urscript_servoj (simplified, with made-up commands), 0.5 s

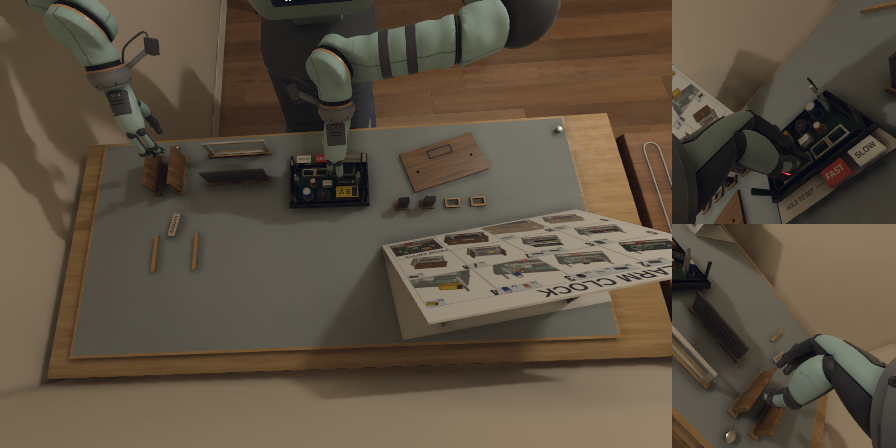R joints 119 113 -94 135 99 -68 67, 468 -319 136, 0 0 -100, 100 9 0, 32, tips 13 17 105, 18 61 106, 3 62 105. L joints 113 47 -87 119 90 -98 134, 513 27 64, -1 -2 -100, -100 -4 1, 8, tips 13 -29 105, 19 -48 106, 4 -50 105. Torso joints 126. Base. Camera 813 46 682, -27 -3 -96, 5 100 -5
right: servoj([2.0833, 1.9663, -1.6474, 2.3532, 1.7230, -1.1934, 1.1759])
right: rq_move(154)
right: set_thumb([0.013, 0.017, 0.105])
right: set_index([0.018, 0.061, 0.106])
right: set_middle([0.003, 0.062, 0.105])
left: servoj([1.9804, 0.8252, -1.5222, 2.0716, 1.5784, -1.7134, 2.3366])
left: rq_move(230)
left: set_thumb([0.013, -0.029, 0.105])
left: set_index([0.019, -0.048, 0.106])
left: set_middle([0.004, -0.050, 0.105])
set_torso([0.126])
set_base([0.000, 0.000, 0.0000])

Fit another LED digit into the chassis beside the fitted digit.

right: set_thumb([0.013, 0.017, 0.104])
right: set_middle([0.003, 0.061, 0.105])
left: servoj([1.9667, 0.8199, -1.5285, 2.0718, 1.5611, -1.7090, 2.3393])
left: rq_move(255)
left: set_thumb([0.015, -0.040, 0.102])
left: set_index([0.018, -0.039, 0.103])
left: set_middle([0.004, -0.048, 0.104])
